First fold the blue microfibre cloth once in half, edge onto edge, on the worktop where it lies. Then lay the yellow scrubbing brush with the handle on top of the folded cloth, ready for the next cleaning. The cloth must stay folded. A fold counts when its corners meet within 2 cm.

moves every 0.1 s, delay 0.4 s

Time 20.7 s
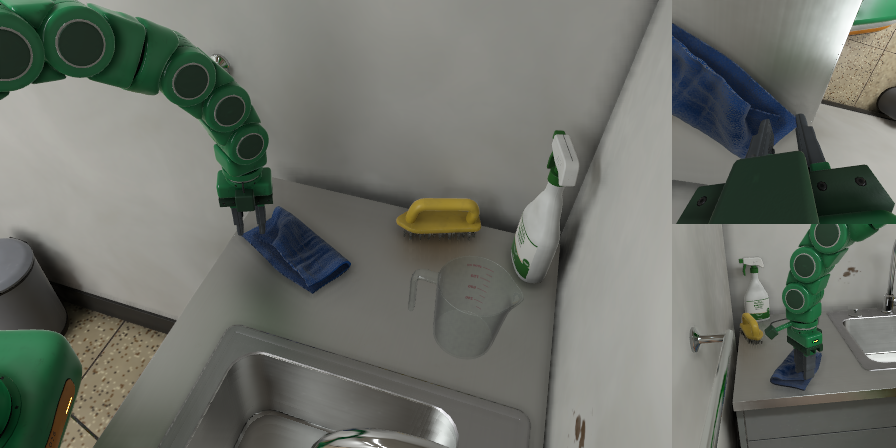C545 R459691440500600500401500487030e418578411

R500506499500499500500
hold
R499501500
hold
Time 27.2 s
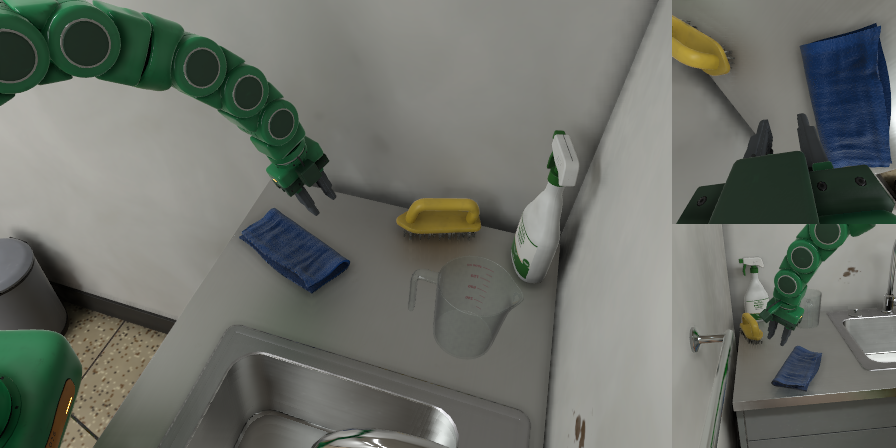C545 R495677445538592509431535437034e423577409

R540491502494482501500
R541489501494482501500
R539492499494484502500
R537492500495484501505
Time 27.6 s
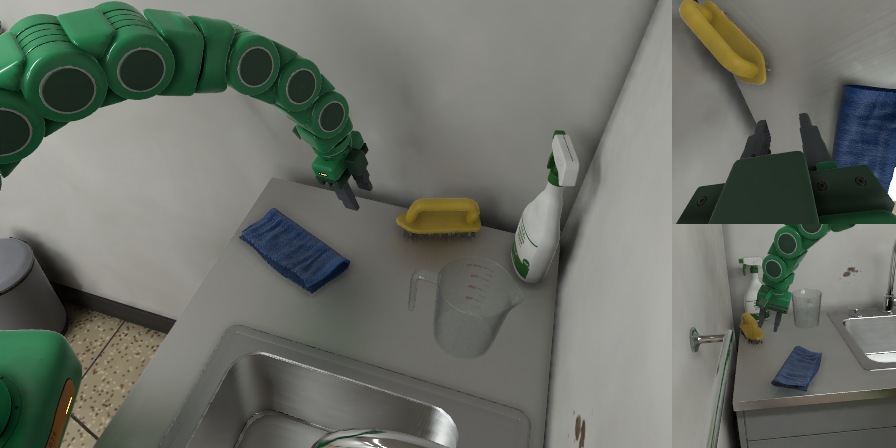C545 R513673445534594510450527418039e439581405

R533495501495485501500e528522508
R529495502495487500500e527522506
R527500502496487501500
R523508502497490501500
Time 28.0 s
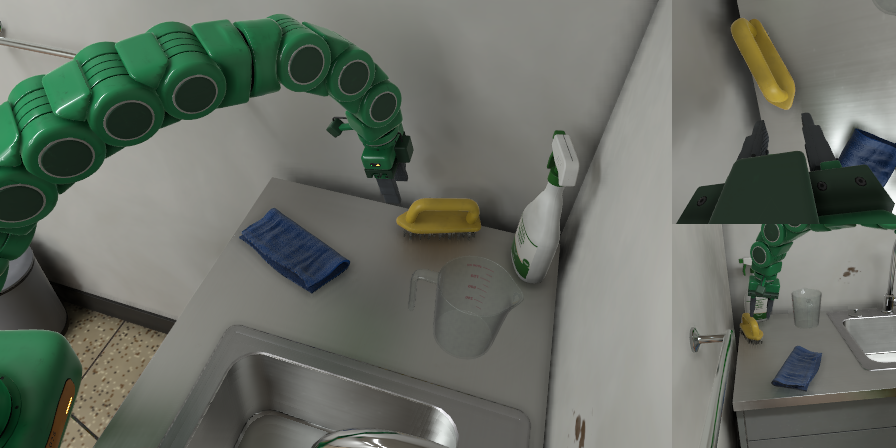C545 R530669445528595509472518406044e453589407

R522516502498493501500
R517521503499495500500
R510520502500498500500
R505514502
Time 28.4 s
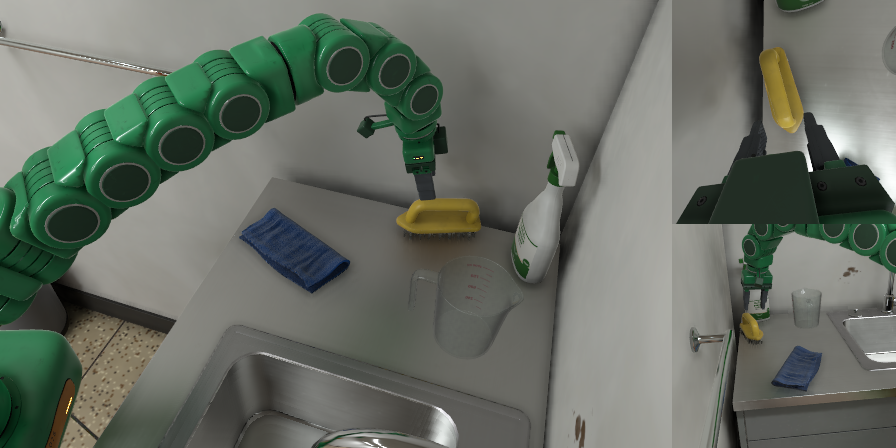C545 R543667445525596508492510401049e466600410

hold
hold
hold
hold
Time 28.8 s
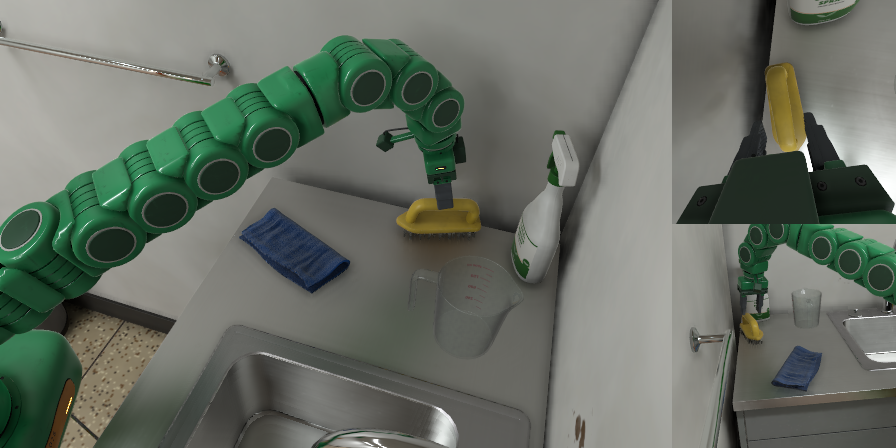C545 R550674446524597508500508400049e473612412

R500506500500501500500
R500513501500502500500
R501516501
R502516501
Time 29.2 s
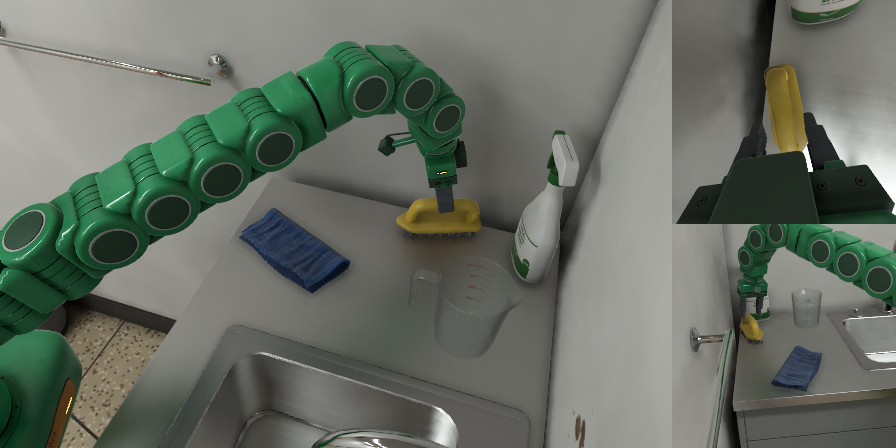C545 R551676446524597508500508400049e474613412

R503515501
R503512501
R502507500
hold
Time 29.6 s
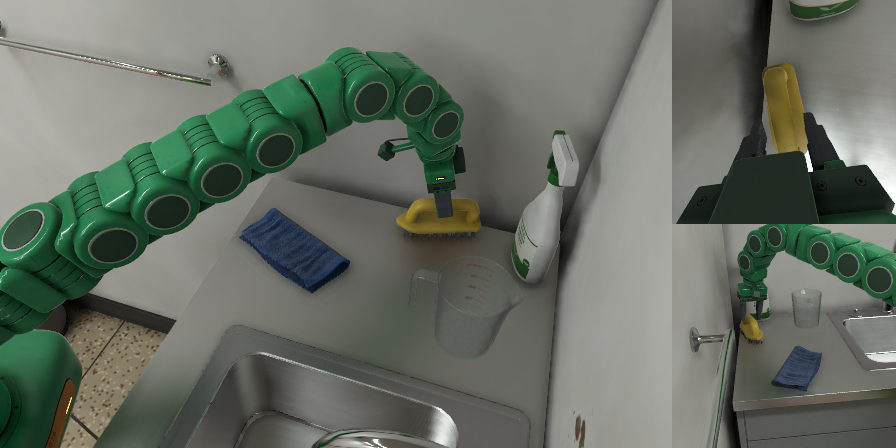C545 R551680446524597508498508400049e474614412

R500500500500500500460
R500499500500500500460
R499499500500500500460
R499500500500500500469
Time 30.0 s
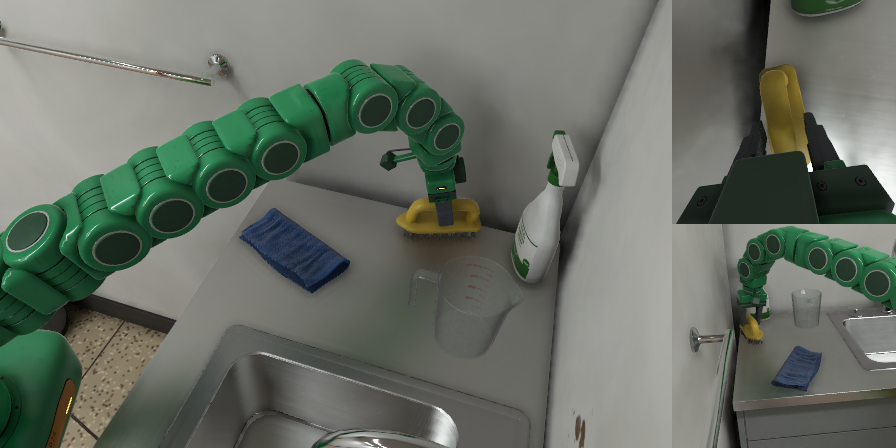C545 R552685447524597508498508400049e475618413

hold
hold
R495492499
R489483497
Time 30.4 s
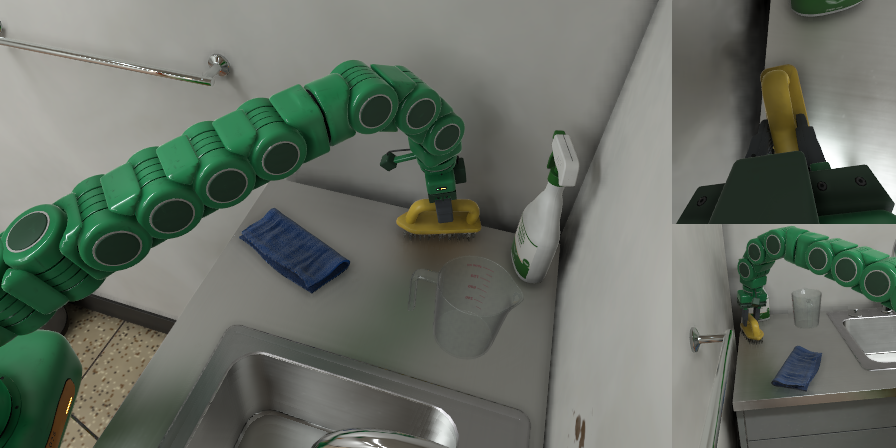C545 R552685447524597508498508400030e475618412

R481477495500501500500
R475479494499503500500
R470483493500508500500
R465490491500512501500
R461492490500514500500
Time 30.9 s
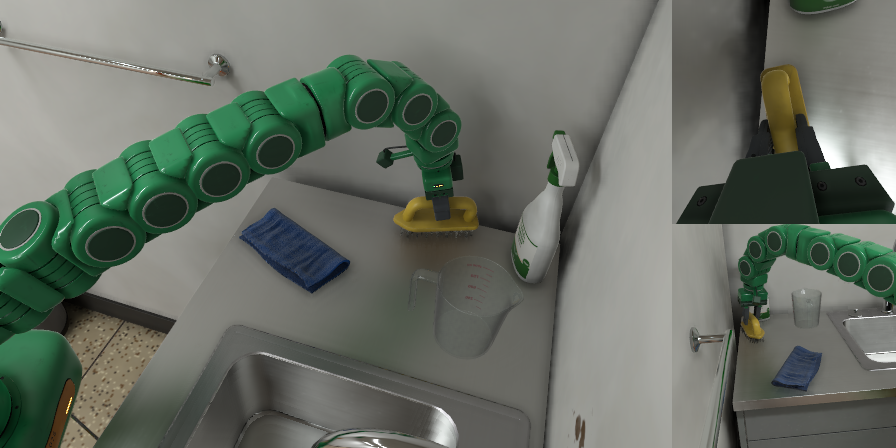C545 R550682446524597508498508400030e473613412

R456495489499515500500
R452496489499516501500
R451496488500517501500
R450498487500518501500
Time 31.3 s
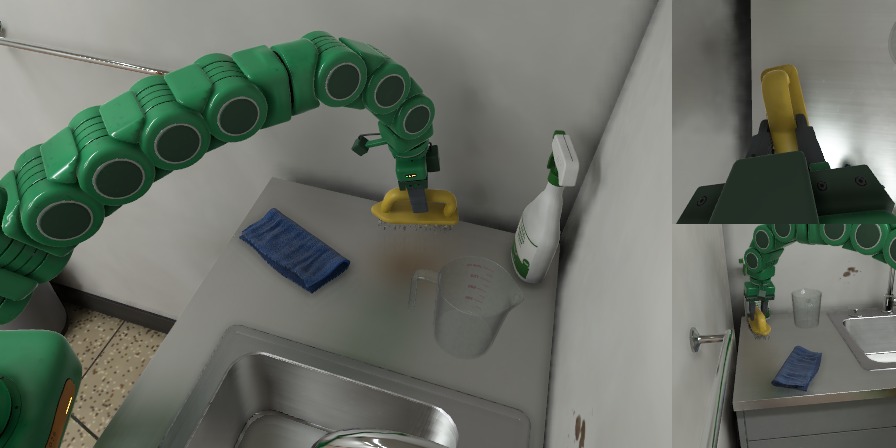C545 R537676443525597505487509401030e461597409

R449497487500518501500
R449497488500517501500
R450496488499517500500
R453499489499516501500
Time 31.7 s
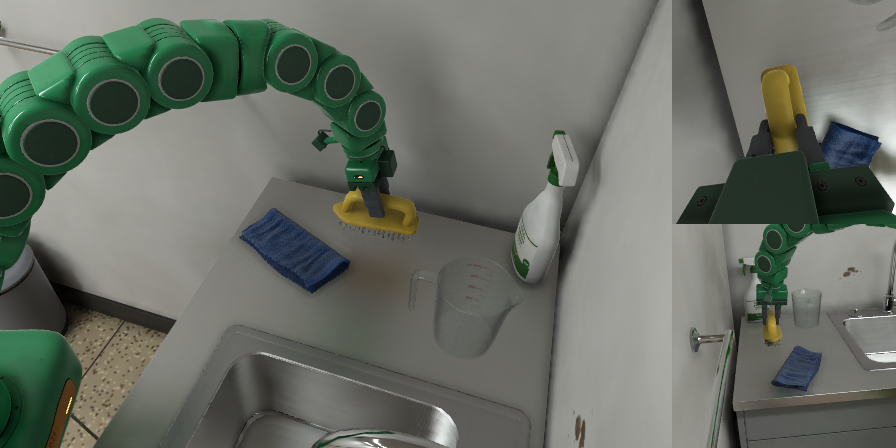C545 R518674438526597499464508407030e445585408

R459503491500513501500
R468506494500509501500
R477508495
R486507497
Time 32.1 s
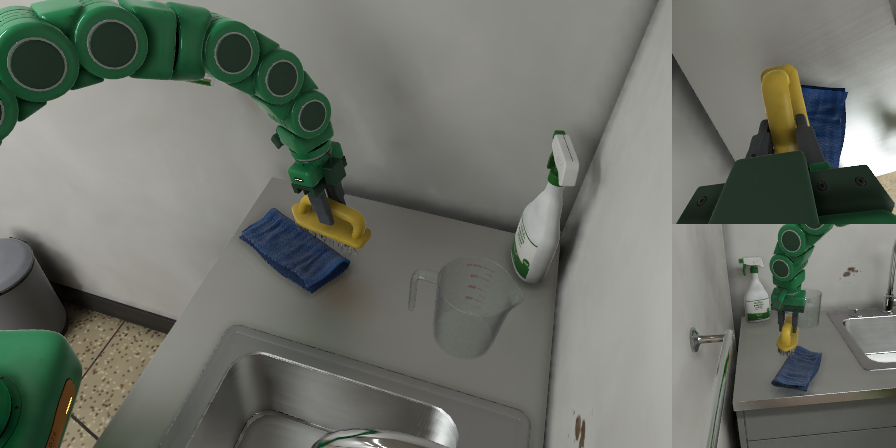C545 R496673432525597493442509419030e427576409

R494503500
hold
hold
R500504500
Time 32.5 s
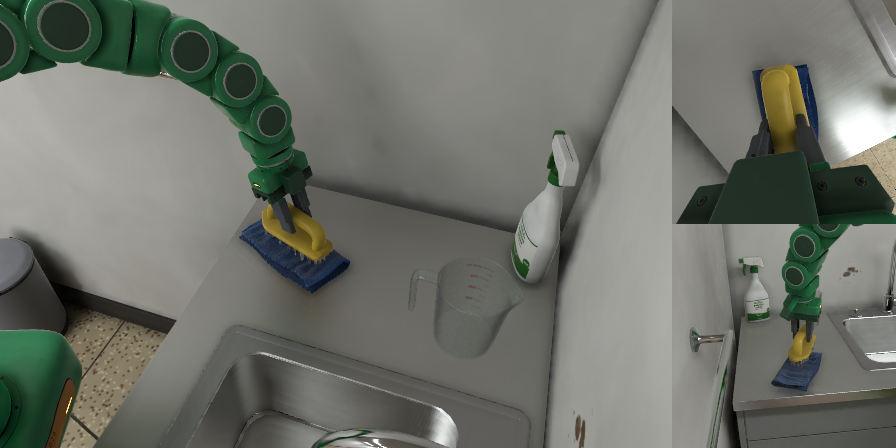C545 R481676429523597489431508428030e416574411

R500508500
R500509500
R500509500
R500509500501500500500
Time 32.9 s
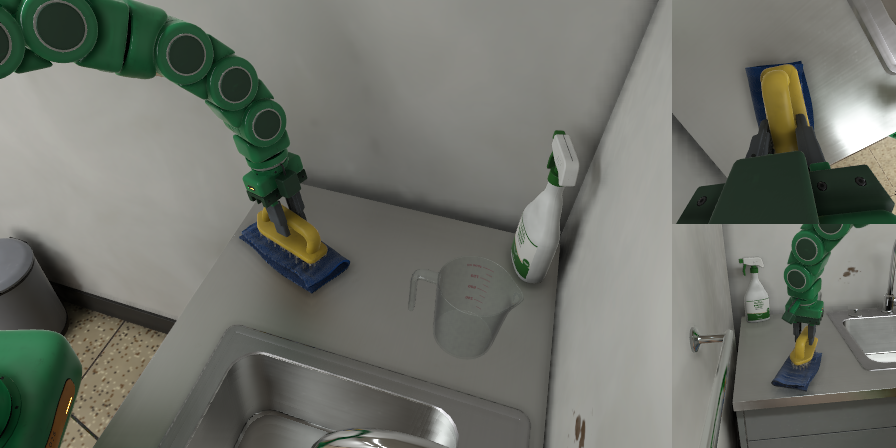C545 R480677429522597489431508428030e415574411

R499508500
R499504500
R500501500
hold
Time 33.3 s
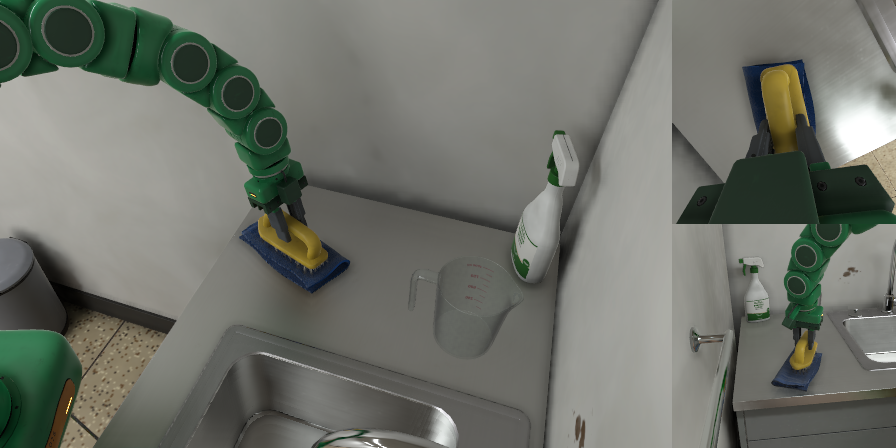C545 R480681429523597489431508428030e416576412

hold
R500500500500499499520
hold
R500499500500500500500
hold
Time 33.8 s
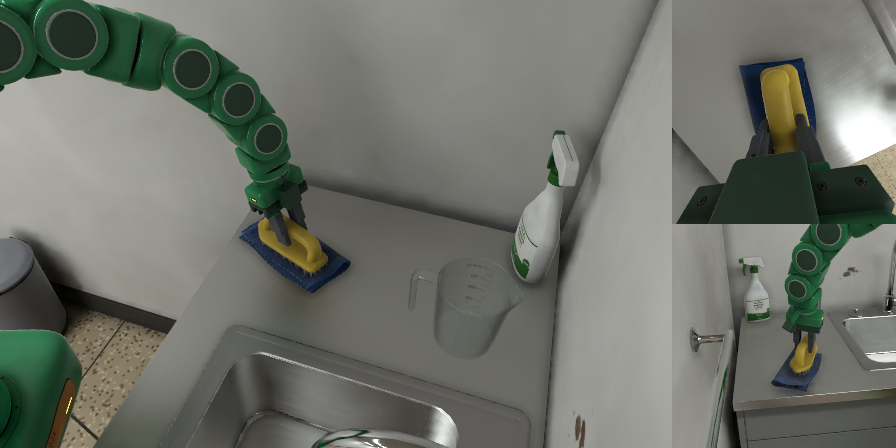C545 R480683429522597490431508428030e417577412

hold
R499497500
R499494501
R498492501
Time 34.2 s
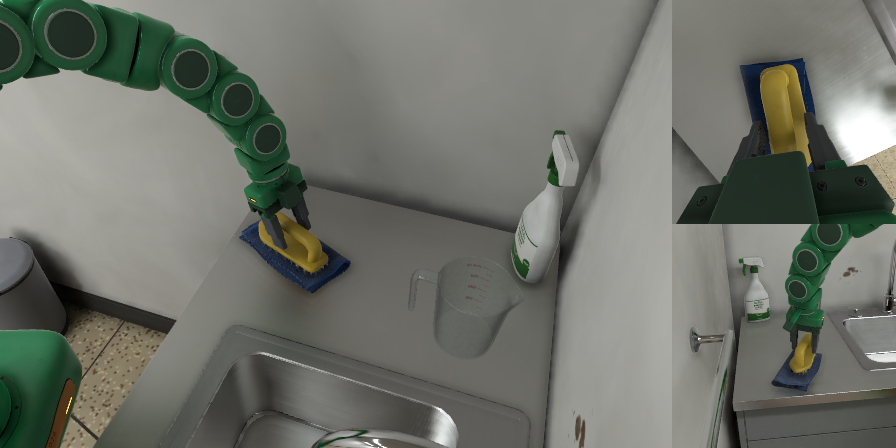C545 R480683429523597490432509428050e416577412

R497490501500500500506
R496484501
R495476502500500500509
R494465503
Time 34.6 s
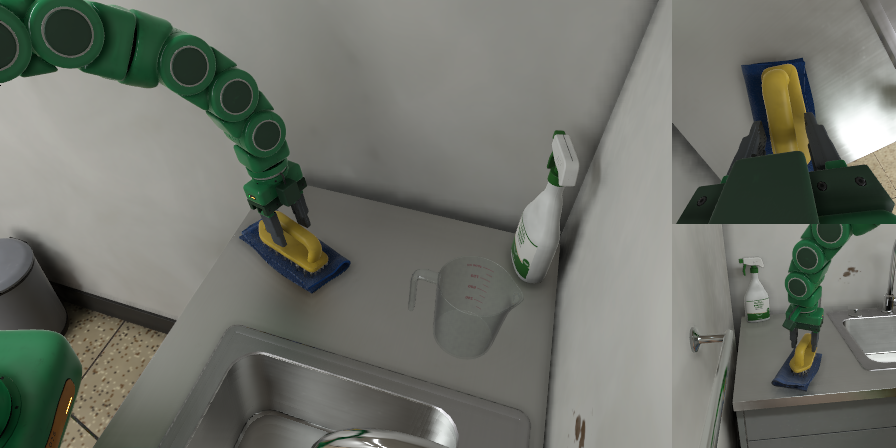C545 R480681429523597490432509428050e416576412

R493457504500500500505
R493456504
R495460504
R496470502
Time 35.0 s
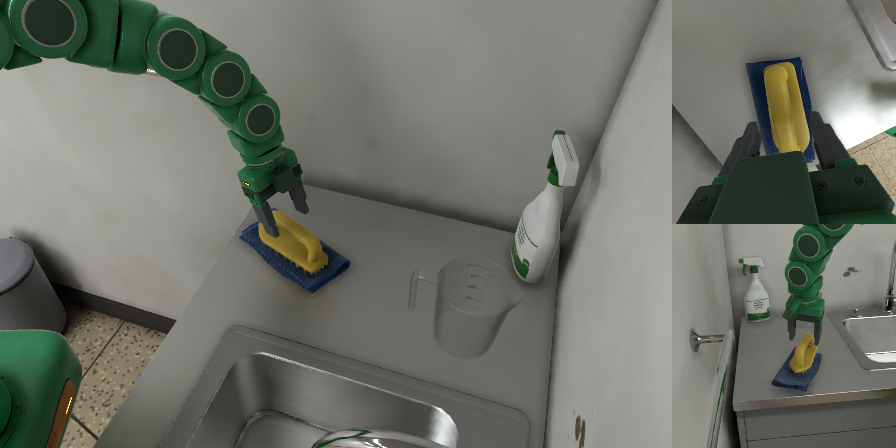C545 R478673430523597490432509427063e412573411

R498480501
R499490501
R500496501500500500503
hold
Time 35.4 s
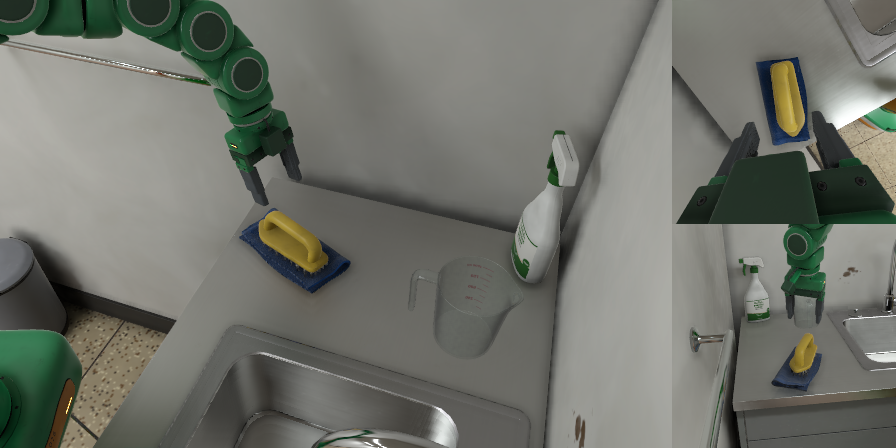C545 R475655431523597490432509427068e405564408

R500500500
hold
hold
hold
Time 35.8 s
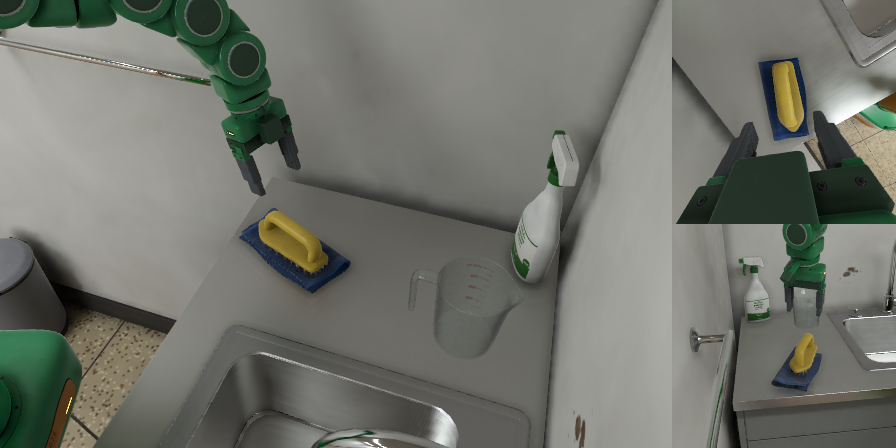C545 R474651431523597490432509427071e404562407

hold
hold
hold
hold
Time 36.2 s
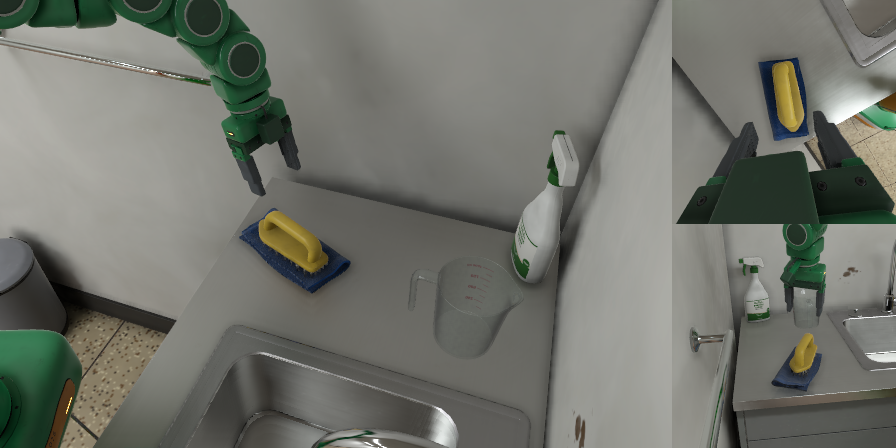C545 R474651431523597490432509427071e404562407

hold
hold
hold
hold
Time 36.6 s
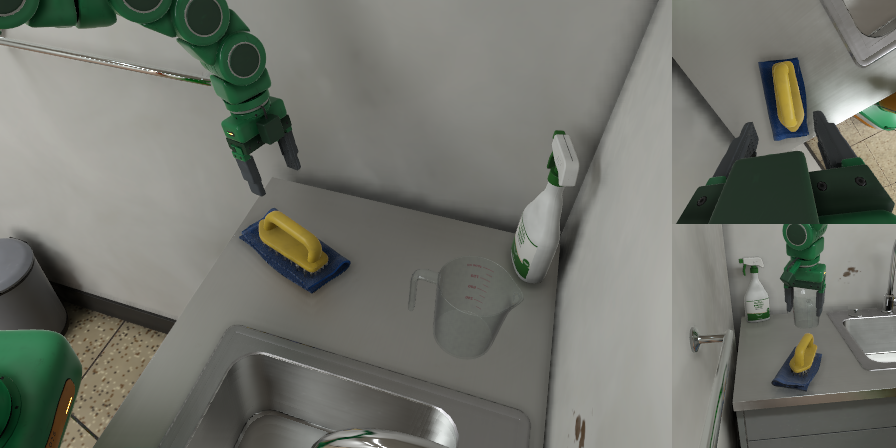C545 R474651431523597490432509427071e404562407

done
